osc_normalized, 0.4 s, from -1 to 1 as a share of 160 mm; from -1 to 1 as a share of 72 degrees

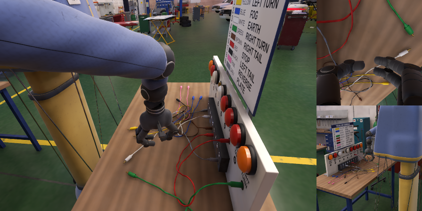R 517 -321 73, -6 22 -97, -95 -32 -1, 21, tips 0 -22 159, 15 21 160, -15 21 160. Base. Camera 624 -799 538, -16 83 -53, 99 16 -6

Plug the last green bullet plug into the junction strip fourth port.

[-0.224, -0.354, -0.031, -0.004, -0.003, 0.434, 0.72, 0.000, 0.000, 0.000, 0.000, 0.000, 0.000, 0.000, 0.000, 0.000, 0.000, 0.000, 0.000]
